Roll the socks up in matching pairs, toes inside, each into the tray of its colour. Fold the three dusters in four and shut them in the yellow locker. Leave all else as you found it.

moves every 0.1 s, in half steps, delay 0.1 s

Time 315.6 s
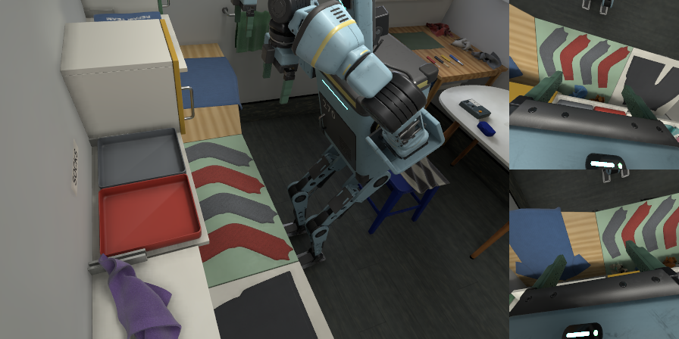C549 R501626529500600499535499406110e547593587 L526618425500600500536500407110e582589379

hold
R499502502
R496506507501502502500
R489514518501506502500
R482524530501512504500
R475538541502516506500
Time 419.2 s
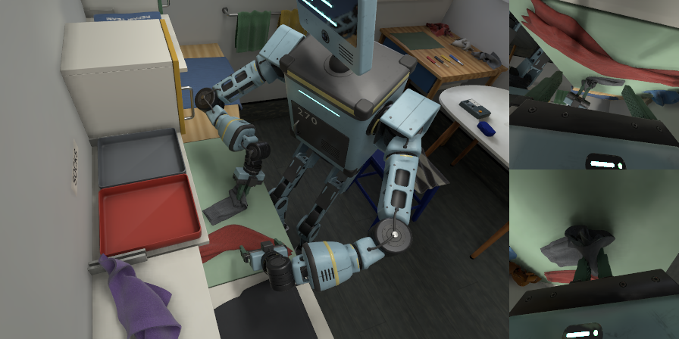C549 R511749426477591465589535530012e474693505 L528736370480567571404500473110e610677350

R533498521502498493500
R550494533504498493500
R563490542504496493500e509512502
R557486537502496493500e506508500
R541486527503498491500
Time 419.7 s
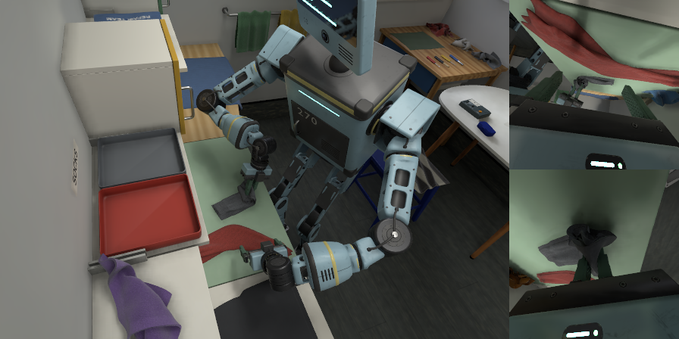C549 R521748433482592466590530532012e475695506 L528736370480567571404500473110e610677350

R524488516503498482500
R508486506503496476500
R498484501502496472500
R495484497502498470500
R493486496502498472500
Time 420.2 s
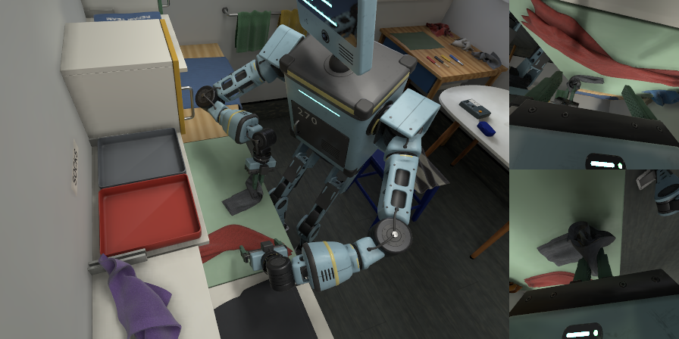C549 R527744437499595468593513536012e473693510 L528736370480567571404500473110e610677350

R490486495500498473500
R490488495500498473500
R491492497502496472500
R488494495506498471500
R488494495508500471500
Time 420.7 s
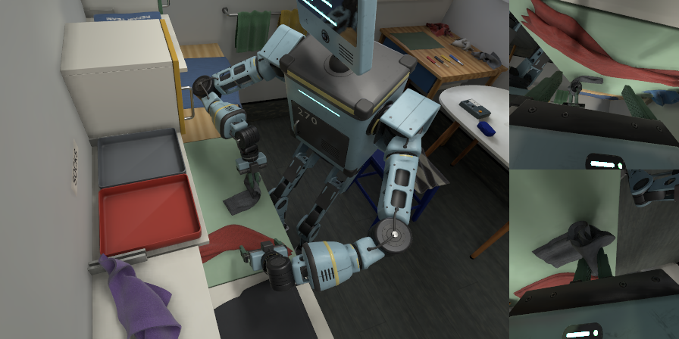C549 R525741436522593470592491537012e469688518 L528736370480567571404500473110e610677350

R488496493510500470500
R485496492509498468500
R485494492509498468500
R485494492510500470500
R485496492510500470500
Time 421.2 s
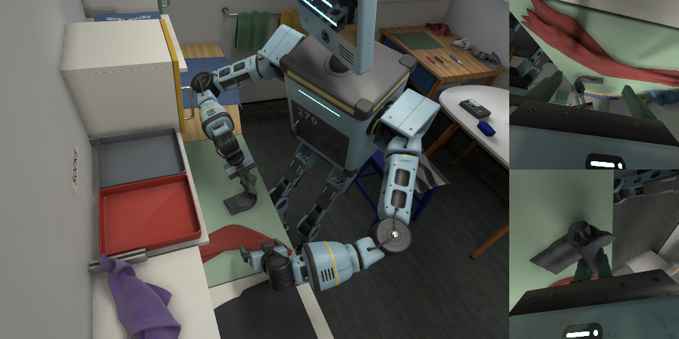C549 R521740434547585477585462537012e468685520 L528736370480567571404500473110e610677350

R486496494510498470500
R486498494513494475500
R486500494517490478500
R487504491517488480500
R487506491517488480500e504504449
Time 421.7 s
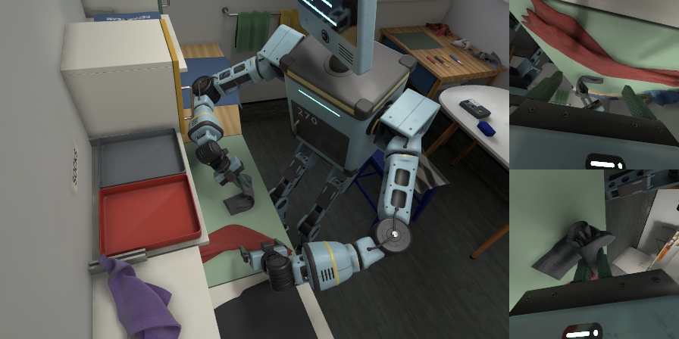C549 R517738432568572488571438534012e469688514 L528736370480567571404500473110e610677350

R488508489518486482500
R488510489518486482500
R490514486517488480500
R490516486517488480500
R489516484518486482500
